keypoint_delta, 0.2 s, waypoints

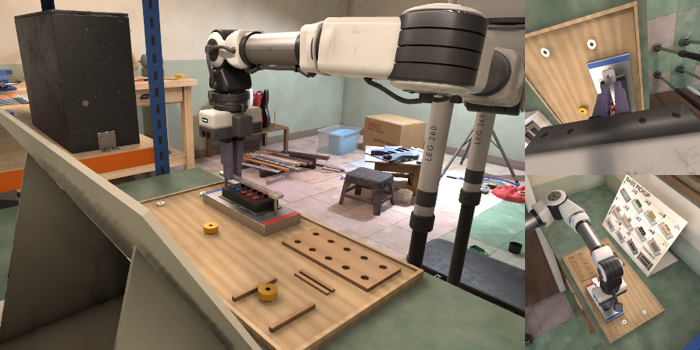R -55 241 724, 1 100 0, 77 -1 64, 9. Camera 316, 0 32 95, 100 -1 0

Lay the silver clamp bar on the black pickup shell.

R500510500507500505493500494
